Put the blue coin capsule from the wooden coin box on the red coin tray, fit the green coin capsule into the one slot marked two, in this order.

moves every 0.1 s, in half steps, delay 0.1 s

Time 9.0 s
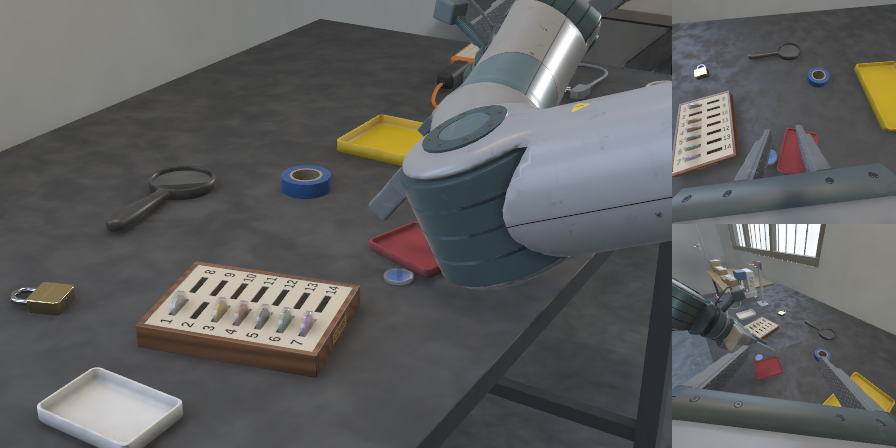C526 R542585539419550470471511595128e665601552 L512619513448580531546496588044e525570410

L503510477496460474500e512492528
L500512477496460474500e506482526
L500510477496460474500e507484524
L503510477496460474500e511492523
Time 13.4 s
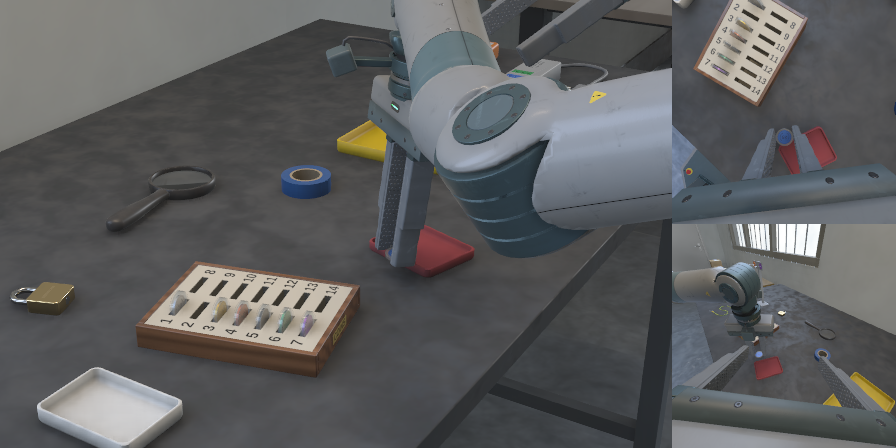C526 R542585539419550470471511595128e665601552 L513630503487599495466500594031e532570421

L516492530501528502500
L516496530503530501500
L516498530502530499500
L516498530502530499500
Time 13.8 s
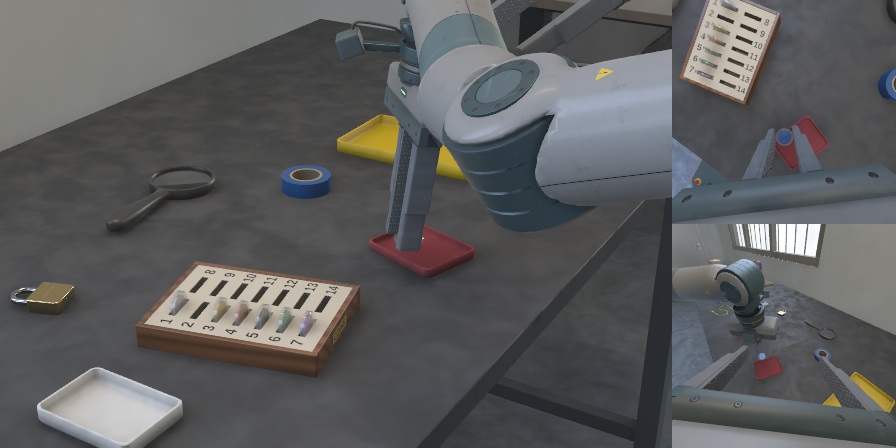C526 R542585539419550470471511595128e665601552 L516628508486599497481500598031e533568425

L516502530500528500500
L515506529501524502500
L513516522501518502500
L510524517
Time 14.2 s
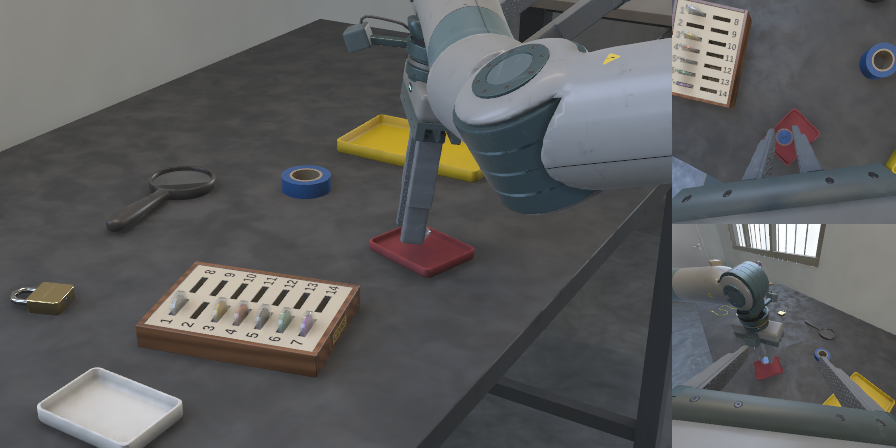C526 R542585539419550470471511595128e665601552 L518629513486599499497500600031e535566429

L505528509
L504526502
L502520499
L503512498
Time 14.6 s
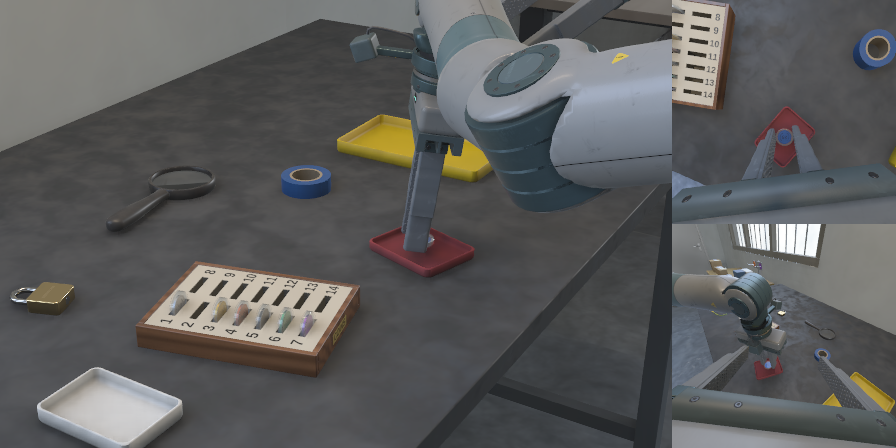C526 R542585539419550470471511595128e665601552 L519633516486599500501500600031e538567431

hold
hold
L501498497
hold
hold
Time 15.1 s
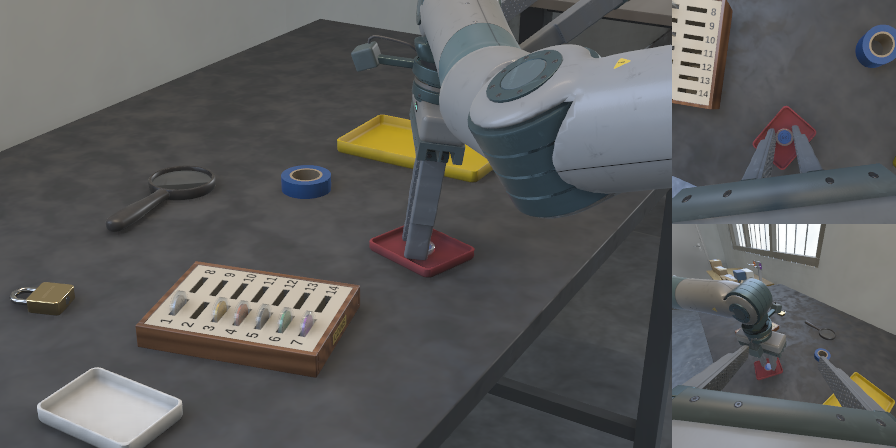C526 R542585539419550470471511595128e665601552 L519635516486599500501500600031e538568431

L501498497
L501498497499500498510
L501498497499500498508
hold
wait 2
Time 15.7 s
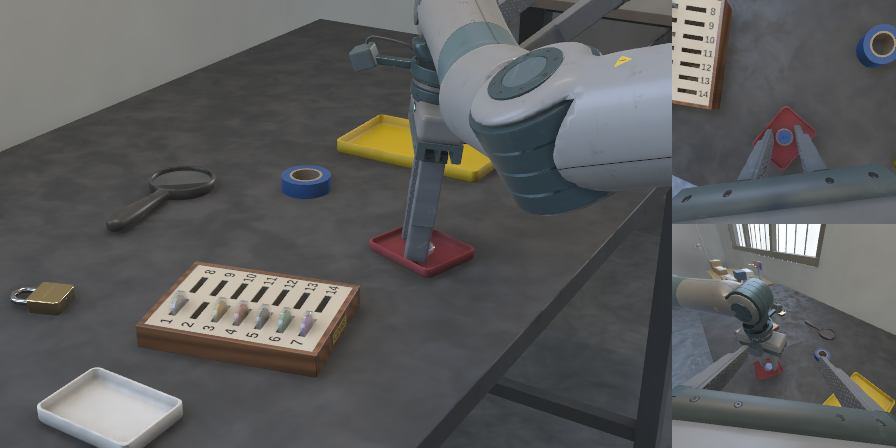C526 R542585539419550470471511595128e665601552 L519635516487599500501500600039e538568431

hold
L501484497502502503500
L501468497
L501444497502506508500
L499426494502508511504
